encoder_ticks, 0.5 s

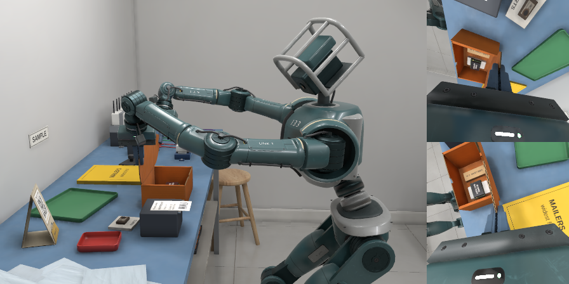R joints 101 37 -93 55 -55 83 -64, 609 -209 170, 8 56 -83, 99 -13 1, 2. L joints 93 18 -65 50 -89 99 -48, 611 111 182, 4 -34 -94, 99 13 0, 2. Torso joints 272. Base. Camera 277 1512 590, 7 -97 -24, -100 -7 -1
3199,2467,995,2674,1427,2992,1320,2,3105,2250,1313,2621,1030,3174,1500,2,272,0,0,2048

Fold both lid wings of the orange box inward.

3251,2589,948,2955,1329,2812,1679,3,3083,2318,1309,2812,999,3130,1834,3,272,0,0,2048
